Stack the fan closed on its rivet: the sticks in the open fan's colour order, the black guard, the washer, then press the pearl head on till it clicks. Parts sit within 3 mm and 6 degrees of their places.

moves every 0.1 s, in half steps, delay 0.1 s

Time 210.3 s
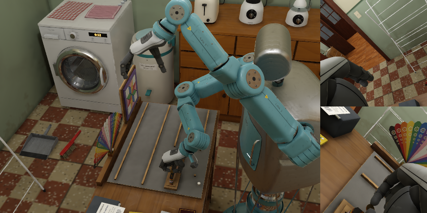C540 R502786487500600500403500525003t518533606i519558608m507545564e523736554 L484649473500600500599500512096t515512623i521394624m504394625e557651457

R499500502
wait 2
R497508501
R497514501
R499518502
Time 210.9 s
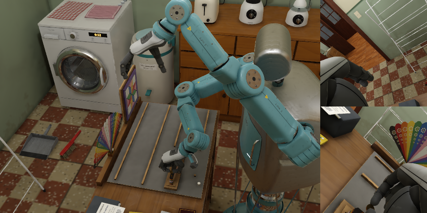C540 R502787488500600500403500525003t518533606i519558608m507545564e523736555 L484649473500600500599500512096t515512623i521394624m504394625e557651457

R500518500
R500514500
R500510500
R500508500
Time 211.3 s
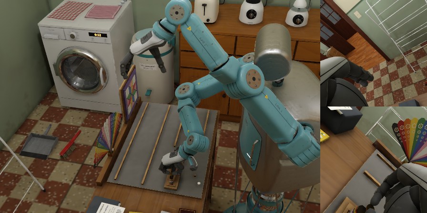C540 R502790488500600500403500525003t518533606i519558608m507545564e523738555 L484649473500600500599500512096t515512623i521394624m504394625e557651457

R500508500
R500508500
R500510500
R500510500
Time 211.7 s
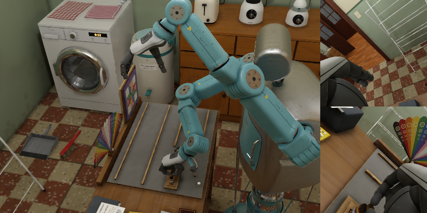C540 R502792488500600500403500525003t518533606i519558608m507545564e524739555 L484649473500600500599500512096t515512623i521394624m504394625e557651457

R500508500
hold
hold
hold
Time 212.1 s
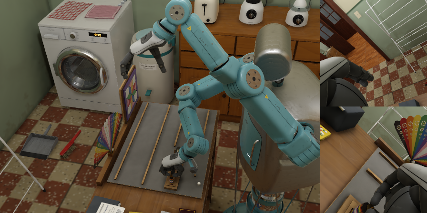C540 R502793488500600500403500525003t518533606i519558608m507545564e524739555 L484649473500600500599500512096t515512623i521394624m504394625e557651457

Rt500501499i500497498
Rt499500500i500499500
Rt500499500i500501500
Rt500498500i500502500
Rt500497500i500504500m500500501
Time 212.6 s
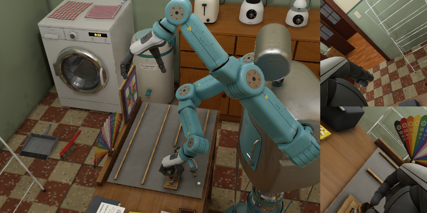C540 R502793488500600500403500525003t518533607i519558608m507545564e524739555 L484649473500600500599500512096t515512623i521394624m504394625e557651457

Rt500499500i499504500m500499505
Rm500499507
Rt500501500m500499507
R502490501t500496500i500505499
